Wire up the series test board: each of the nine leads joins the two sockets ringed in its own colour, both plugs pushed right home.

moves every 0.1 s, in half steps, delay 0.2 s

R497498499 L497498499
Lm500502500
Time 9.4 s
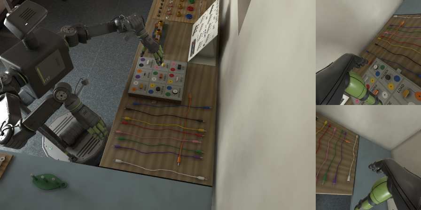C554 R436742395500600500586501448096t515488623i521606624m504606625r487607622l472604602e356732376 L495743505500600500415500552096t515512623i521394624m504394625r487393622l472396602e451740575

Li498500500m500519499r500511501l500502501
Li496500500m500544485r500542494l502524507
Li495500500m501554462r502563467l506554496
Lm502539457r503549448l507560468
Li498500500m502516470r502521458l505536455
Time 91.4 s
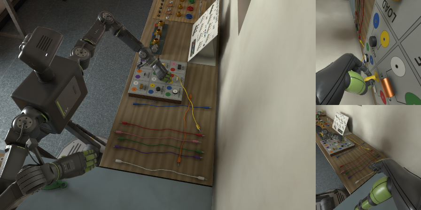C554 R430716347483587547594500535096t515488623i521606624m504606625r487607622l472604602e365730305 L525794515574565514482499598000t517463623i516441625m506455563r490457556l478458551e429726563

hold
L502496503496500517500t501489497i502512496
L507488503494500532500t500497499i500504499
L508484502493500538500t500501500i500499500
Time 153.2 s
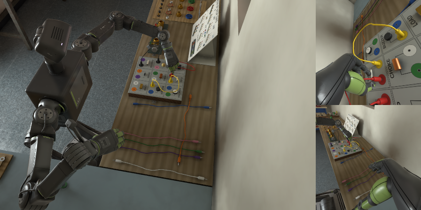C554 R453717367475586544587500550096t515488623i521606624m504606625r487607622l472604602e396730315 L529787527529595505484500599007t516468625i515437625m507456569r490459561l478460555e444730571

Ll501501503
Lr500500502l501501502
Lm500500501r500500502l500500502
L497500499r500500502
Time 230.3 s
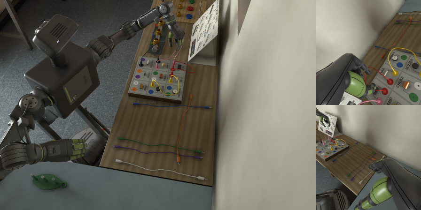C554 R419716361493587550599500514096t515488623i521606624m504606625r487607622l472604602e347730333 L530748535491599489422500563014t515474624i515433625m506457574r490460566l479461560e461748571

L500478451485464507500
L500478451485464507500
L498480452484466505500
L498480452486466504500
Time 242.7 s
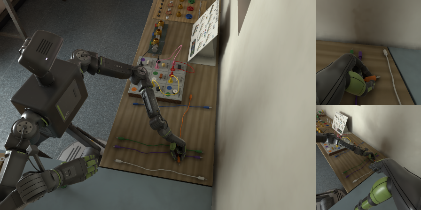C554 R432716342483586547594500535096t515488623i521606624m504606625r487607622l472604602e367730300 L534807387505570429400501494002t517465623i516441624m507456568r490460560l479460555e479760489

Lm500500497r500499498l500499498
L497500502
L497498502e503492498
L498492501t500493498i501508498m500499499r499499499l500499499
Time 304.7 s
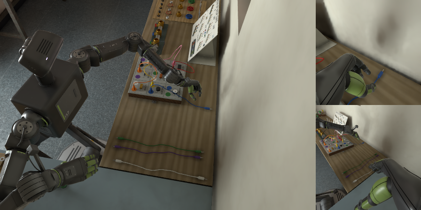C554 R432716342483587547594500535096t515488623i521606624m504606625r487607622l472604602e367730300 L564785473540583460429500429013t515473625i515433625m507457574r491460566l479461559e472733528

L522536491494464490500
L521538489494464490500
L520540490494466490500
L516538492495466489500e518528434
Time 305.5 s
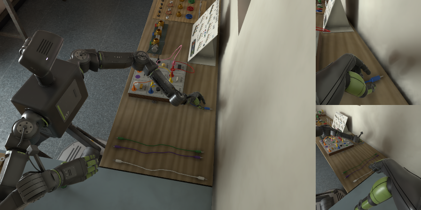C554 R432717342483586547594500535096t515488623i521606624m504606625r487607622l472604602e367730300 L575801469567572480471500404013t515473625i515433625m507457574r491460566l479461559e481746504

L498498501
hold
L501500502
L508504502500498500500
L516510499500496500500
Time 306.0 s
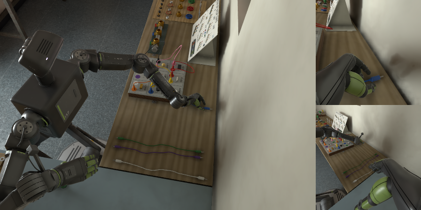C554 R432716342483586547594500535096t515488623i521606624m504606625r487607622l472604602e367730300 L575802469568571482474500403013t515473625i515433625m507457574r491460566l479461559e481748501

L521516499499494498500
L518520498499494498500
L510516501
L504512502500498500500
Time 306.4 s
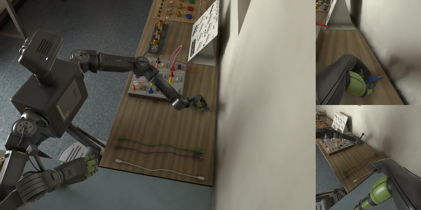C554 R432717342483586547594500535096t515488623i521606624m504606625r487607622l472604602e367730300 L579805469569570484477500403013t515473625i515433625m507457574r491460566l479461559e482750495

L500510504
hold
Lt498500499
Li499499500
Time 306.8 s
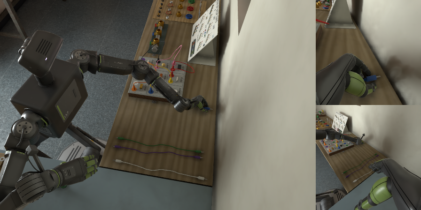C554 R431716342483587547594500535096t515488623i521606624m504606625r487607622l472604602e367730300 L580807469570570485479500402013t517473625i516434625m507457574r491460566l479461559e482751492

Lt498494499i500504500
L500506500t498495500
L500504500
Lt499496500i500504500
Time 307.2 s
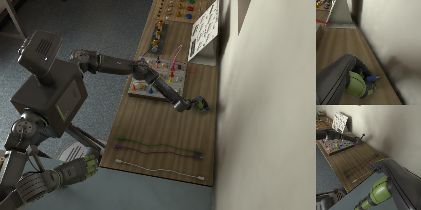C554 R431717342483586547594500535096t515488623i521606624m504606625r487607622l472604602e367730300 L580807469570570485479500402013t517473624i516435625m507457574r491460566l479461559e482751491

Lt499496500i500505500
Lt499496500i500505500
Lt498496500i500506500
Lt499495500i501506500
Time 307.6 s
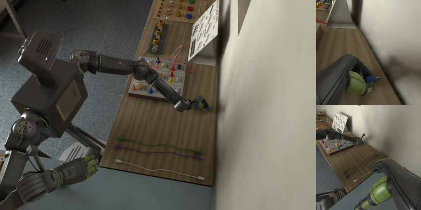C554 R432717342483586547594500535096t515488623i521606624m504606625r487607622l472604602e367730300 L581807469570570485479500402006t516468624i516438626m507457574r491460566l479461559e482751491

Lt499499499i500503499
L499502498t499495498i501507497
L500498500t500488497i502514496m500500497r500500497l500500498
L497492499t500486496i502515495l501500497
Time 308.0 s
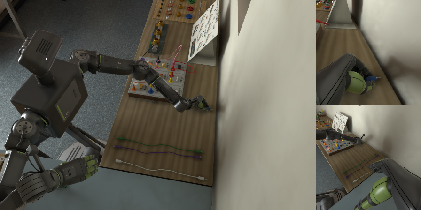C554 R432716342483586547594500535096t515488623i521606624m504606625r487607622l472604602e367730300 L581806469570570485479500402002t516466625i516441627m507457574r491460566l479461559e482751491

L498484501m500500497r500500497
L499476503t500490497i501511496m500500497r499500497l501499497
L498474504t500493498i501507498m500500497
L497482502m500500497r500500497
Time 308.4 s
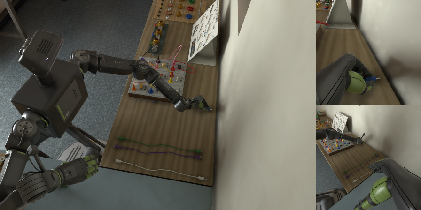C554 R432717342483586547594500535096t515488623i521606624m504606625r487607622l472604602e367730300 L581805469569570485479500402001t515466625i516443626m507457571r491460563l479461557e482750492

L498492501r500499498l500499499
hold
hold
L496480505500506504500t501491498i502510497m500499499r500499499l500500499
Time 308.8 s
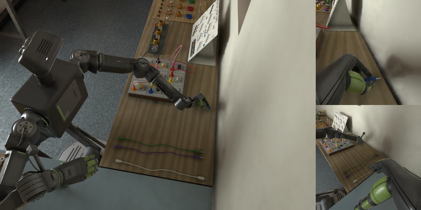C554 R432716342483586547594500535096t515488623i521606624m504606625r487607622l472604602e367730300 L581802469569570485479500402002t515466625i516442626m507456567r490459560l479460554e482749493

L494462506501512509500t501490497m500499498e501470532
L492454510504518514500t501489497i502511496m500499498r500499498l500499498
L489456512507526519500t501490497i501510497m500500498
L484460515508528521500
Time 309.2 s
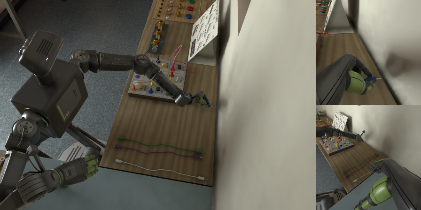C554 R432717342483586547594500535096t515488623i521606624m504606625r487607622l472604602e367730300 L580797469565574481473500404002t515466625i516443626m507455566r490458559l479460553e483746497

L480462517509528522500
L476466518511530521500
L474468519512530519500
L471472518513528518500
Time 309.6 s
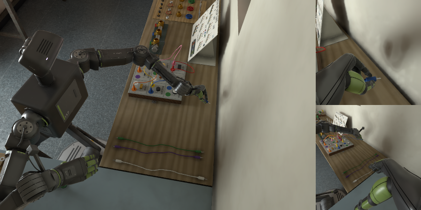C554 R432716342483586547594500535096t515488623i521606624m504606625r487607622l472604602e367730300 L575788473545585475451500413002t515466625i516442626m507456564r490458557l478459552e481737510

L471472518515528519500
L470474519516530518500e491474527
L470474519515530516500e489474528
L468476518517528515500e491478523
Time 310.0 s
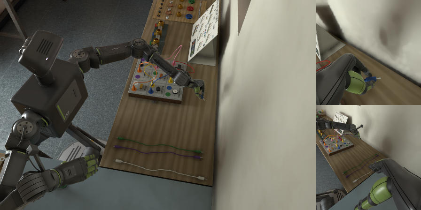C554 R432716342483586547594500535096t515488623i521606624m504606625r487607622l472604602e367730300 L569784476529592476435501424002t515466625i516442626m507456564r490458557l478459552e478734516

L468478518519528514500
L468474518519530512500
L468478518520530513500
L468476518521528511500
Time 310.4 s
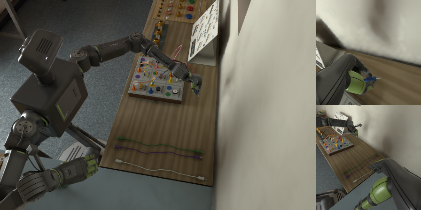C554 R432716342483586547594500535096t515488623i521606624m504606625r487607622l472604602e367729300 L561779480514598484420502440002t515466625i516442626m507456564r490458557l478459552e476729522

L466478517521528511500
L466478517521528508500
L466478517523528507500
L466480517522530505500
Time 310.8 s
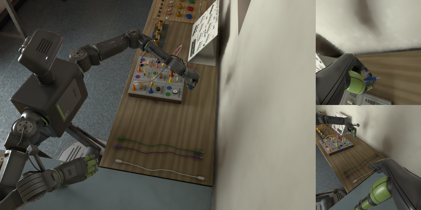C554 R432716342483586547594500535096t515488623i521606624m504606625r487607622l472604602e366729300 L554774484504600498408502460002t515466625i516442626m507456564r490458557l478459552e473726527

L466482517522530505500
L463484516523528502500
L461488517523528502500
L460492518522528501500
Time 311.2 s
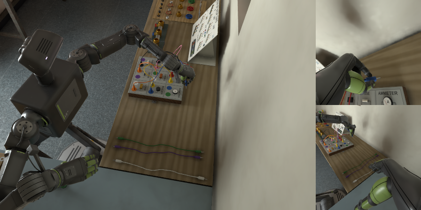C554 R432716342483586547594500535096t515488623i521606624m504606625r487607622l472604602e367729300 L546771488501599515402504482002t515466625i516442626m507456564r490458557l478459552e469724532

L461496517523528499500
L461502517522528498500
L460508518521530496500
L461516517521530496500
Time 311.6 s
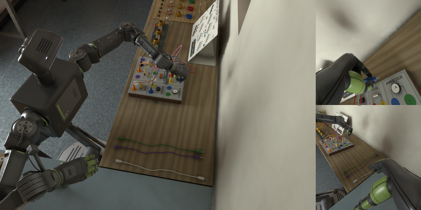C554 R432716342483586547594500535096t515488623i521606624m504606625r487607622l472604602e367729300 L538770492506595532400505505002t515466625i516442626m507456564r490458557l478459552e463723538

L463522516522528493500
L468528513522528493500
L471532511521528492500
L476536511520528490500
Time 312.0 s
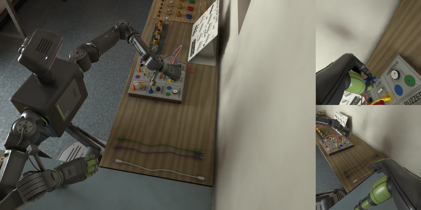C554 R432716342483586547594500535096t515488623i521606624m504606625r487607622l472604602e367729300 L530774496519588544404507528002t515466625i516442626m507456564r490458557l478459552e456725544

L478538509520530490500
L479540508519530488500
L483538506516528488500
L487532506514522489500
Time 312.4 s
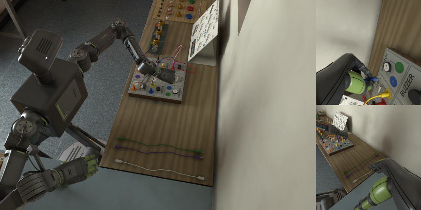C554 R432716342483586547594500535096t515488623i521606624m504606625r487607622l472604602e367730300 L526782498536578551413507550002t515466625i516442626m507456564r490458557l478459552e450728549

L490526504511518491500
L494514502
hold
L500498500500500500500
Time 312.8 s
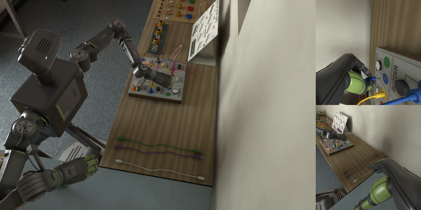C554 R432716342483587547594500535096t515488623i521606624m504606625r487607622l472604602e367730300 L524788499550570552423508563002t515466625i516442626m507456564r490458557l478459552e446729551

hold
hold
L498498501
L497500502499500498500t501491498
L492504503501500497500
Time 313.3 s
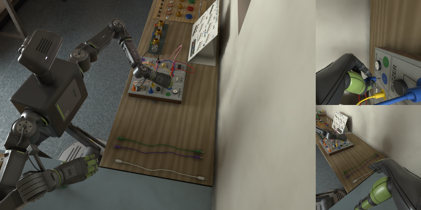C554 R432716342483586547594500535096t515488623i521606624m504606625r487607622l472604602e367730300 L524788499550570552423508564002t515466625i516442626m507456564r490458557l478459552e445729552

L492508503t501492498
L496510500i501509497m500500501l500500501
L497508499r500500501
L498506501
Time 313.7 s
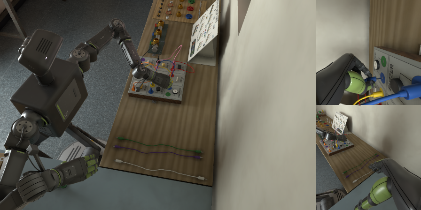C554 R432716342483587547594500535096t515488623i521606624m504606625r487607622l472604602e367730300 L523790500551569552423508564002t515466625i516443626m507456564r490458557l478459552e445730552

L498504501i501508497l501501501
L498504501
hold
L500502500
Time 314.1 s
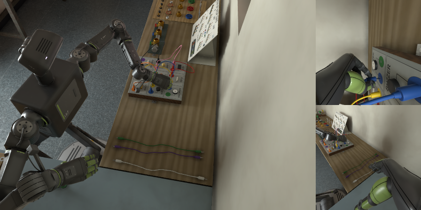C554 R432716342483587547594500535096t515488623i521606624m504606625r487607622l472604602e367730300 L523792499551569552423508564002t515466625i516443626m507456565r490458558l479459553e445730551

hold
L498500501
L497500502
L496500500
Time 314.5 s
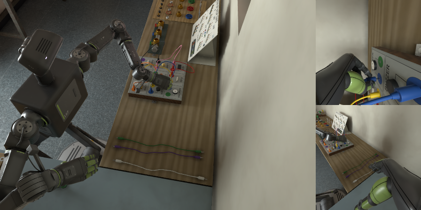C554 R432716342483587547594500535096t515488623i521606624m504606625r487607622l472604602e367729300 L523792499551569552423508564002t515466625i516443626m507455565r490458558l479460553e446730551

L497502499
L502502499
Lm500500501
Lt503490497i502510497
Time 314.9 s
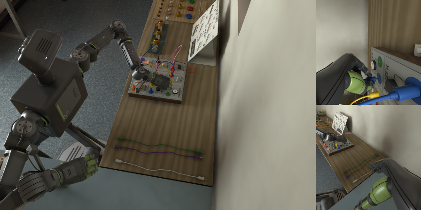C554 R432716342483586547594500535096t515488623i521606624m504606625r487607622l472604602e367729300 L523792499551569552423508564002t515466625i516442626m507455565r490458558l479460553e446730551

L499500503t503489497i502511497m500500499r499500499l500499499
Lt503488496i502513496m500500498r499499498l500499498
Lt503487496i502514495m500500497
Lt502486495i502515494
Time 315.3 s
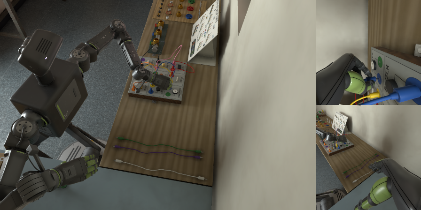C554 R432716342483586547594500535096t515488623i521606624m504606625r487607622l472604602e367730300 L523792499551569552423508564001t515465625i516442626m507455565r490458557l478459552e446730551

hold
L500500500505500504500t503485495l500500499
L501502502512500511500
L501504502510500512500
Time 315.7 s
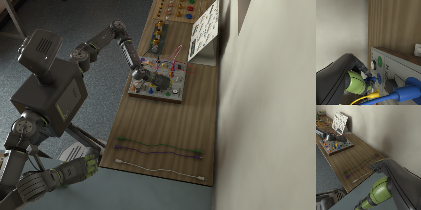C554 R432716342483587547594500535096t515488623i521606624m504606625r487607622l472604602e367730300 L523792499550569553423507564001t515465625i516443626m507455563r490457557l478458551e446730551

L499504503505500508500t502487496i502514495r500500499
L499504503t502485496i503515495
L498504504500500500500
L498504504
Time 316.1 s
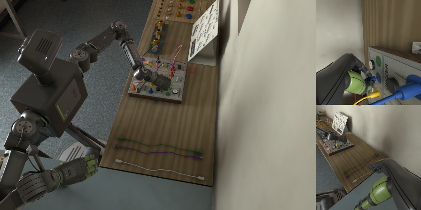C554 R432716342483586547594500535096t515488623i521606624m504606625r487607622l472604602e367729300 L523793499546569556423499564001t516465625i516443626m507455563r490457556l478459551e448730550

Lt502486495i502516494
hold
hold
L499506503
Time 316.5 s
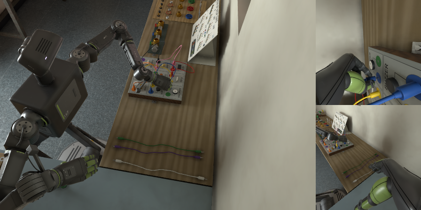C554 R431716342483586547594500535096t515488623i521606624m504606625r487607622l472604602e367730300 L523793499546568556423499564001t515464625i516442626m507455563r490457556l478459551e448730550

L498506504
L498508504
L499510506
hold
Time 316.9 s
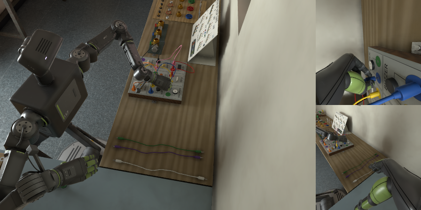C554 R431716342483586547594500535096t515488623i521606624m504606625r487607622l472604602e367729300 L523793499546568556423499564001t515465625i516442626m507455563r490457556l478459551e448730550

hold
hold
hold
hold
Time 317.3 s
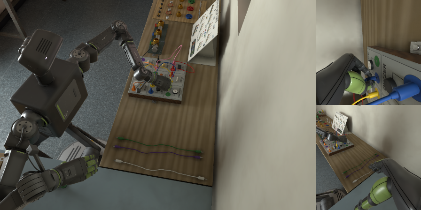C554 R432716342483586547594500535096t515488623i521606624m504606625r487607622l472604602e367730300 L523794500546569556423499564001t515465625i516443626m507455563r490457556l478459551e448730550

hold
hold
L500496507488500510500t502489497i502512496
L503490508476500522500t501496499i501504499
L505486511471498525500t500501500i500499500
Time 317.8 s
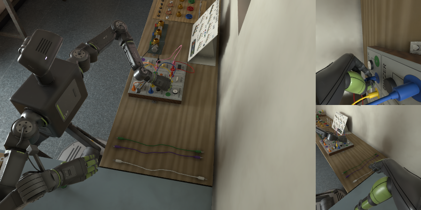C554 R432716342483586547594500535096t515488623i521606624m504606625r487607622l472604602e367730300 L523794499546570555423499564001t515465625i516442626m507455563r490457556l478459551e447730551

L505482508470498524500t499503500i500497500
L507478507469500522500t499505500i499496500
L507478507470500524500t499505500i499495499m500499503r500500503l500501504
L504480507468500525500t499502499i499497499m500501504r500501504l500501503
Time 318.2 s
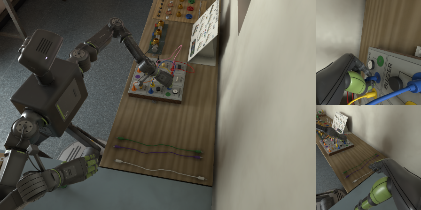C554 R432716342483586547594500535096t515488623i521606624m504606625r487607622l472604602e367730300 L524792501533585541423499564004t516467625i516440626m507455563r490457556l478459551e443728553

L503484505472500523500t499499499i500499499m499501508r500502507l501502505
L502490503482498513500i500501500r500501504l501500503
Lt500499500r500499503l500500503
L499498498498500501500m500500502r500500502l500500503
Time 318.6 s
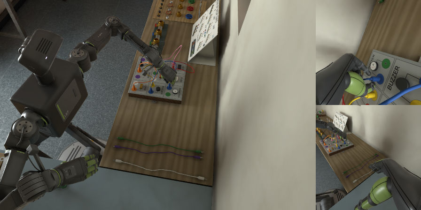C554 R432716342483587547594500535096t515488623i521606624m504606625r487607622l472604602e367730300 L524789501517597520423500564009t515470624i515436625m507456568r490459560l478460554e441727554

Lm500500502r500500502l500500502
Lm500500502
Lm500500502r500501501l501500501
Lr500501501
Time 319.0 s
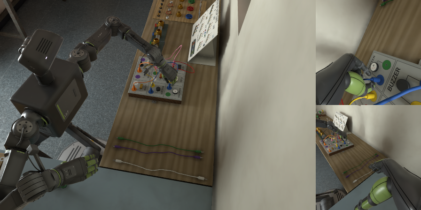C554 R432716342483587547594500535096t515488623i521606624m504606625r487607622l472604602e367730300 L525788501515597517423501564007t515469624i515437626m506457572r490459564l478460558e441727554

hold
Lr500500501l500501501
Lt500496500i501506500
L497496502
L495494503t500496500i501506500
Lt500496500i500503500
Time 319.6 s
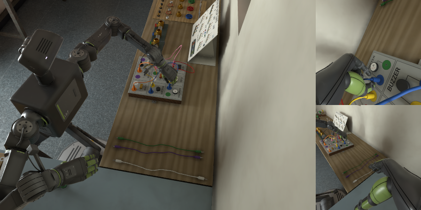C554 R432716342483587547594500535096t515488623i521606624m504606625r487607622l472604602e367730300 L525789501515597517423501564006t515468624i515438626m506457574r490460566l478461560e441727554

L498498501t500500499i500502499
Lt500495499i501508498m500500499r500500499l501500499
L497502499t501489496i502513495m500500497r500500497l501500497
L497508499t502485495i503516494
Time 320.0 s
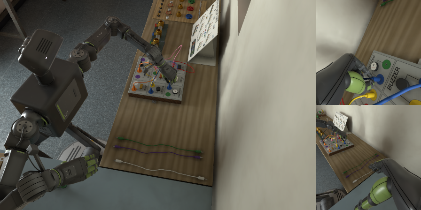C554 R432716342483587547594500535096t515488623i521606624m504606625r487607622l472604602e367730300 L524788501515597517423501564000t515464624i516444625m506457574r490460566l478461560e440727554

L497514499m500500497r500500497l501500497
L496520500t502485495i503516493m500500497r500500497l501499497
L495526503i502517493m500500497
L495530503i501516493m500500497r500500497l500500498
